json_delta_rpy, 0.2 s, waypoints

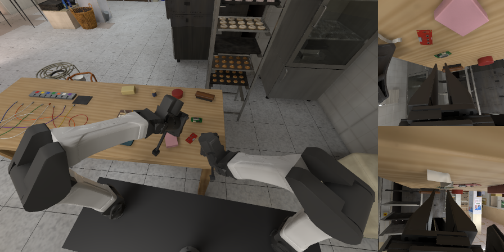R 382 -10 28, 82 22 -53, -24 97 5, 20. L 394 119 103, 63 -24 -73, 38 93 2, 13. Camera 27 12 648, 59 10 -80, 16 -99 0

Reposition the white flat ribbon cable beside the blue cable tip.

{"right": {"position": {"x": 3.2, "y": -6.1, "z": 21.8}, "rotation": {"roll": -0.9, "pitch": 0.7, "yaw": 0.0}}, "left": {"position": {"x": 0.1, "y": -0.2, "z": 0.2}, "rotation": {"roll": 0.0, "pitch": -0.1, "yaw": -0.3}}}
